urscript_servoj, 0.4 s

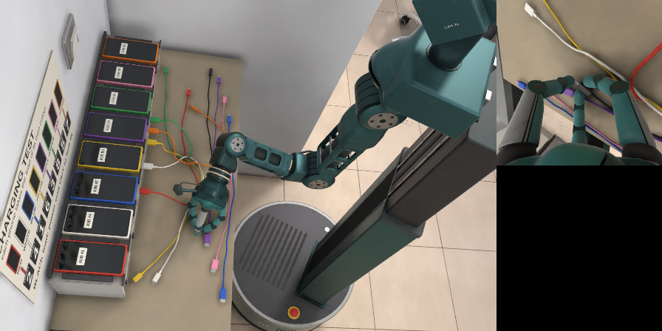R joints -22 0 114 65 -83 119, 333 285 19, -4 50 -86, 7 -86 -51, 18, tips 0 -18 152, 15 9 152, -15 9 152. Torso joints 663. Base. Camera 205 733 1228, 7 -49 -87, -89 -41 17
servoj([-0.3824, 0.0044, 1.9894, 1.1363, -1.4572, 2.0718])
rq_move(224)
set_thumb([0.000, -0.018, 0.152])
set_index([0.015, 0.009, 0.152])
set_middle([-0.015, 0.009, 0.152])
set_torso([0.663])
set_base([0.000, 0.000, 0.0000])

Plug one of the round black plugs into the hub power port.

servoj([-0.3824, 0.0033, 1.9881, 1.1359, -1.4564, 2.0694])
rq_move(230)
set_thumb([0.000, -0.014, 0.152])
set_index([0.013, 0.008, 0.152])
set_middle([-0.012, 0.007, 0.152])
set_base([0.000, 0.000, -0.0002])
